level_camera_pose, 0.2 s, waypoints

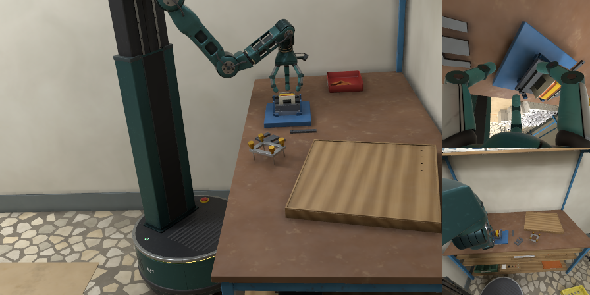R 203 684 2004, -4 96 -26, -13 -27 -96, 83, tips 0 -49 153, 42 24 153, -44 25 153. Base. Camera 774, -4 42 91, 99 10 0
R551671751496596474487473404083t500500500i500500500m500500500 B500500500

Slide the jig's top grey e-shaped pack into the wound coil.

R551673753495593463487463408065t500508500i490494500m510494500
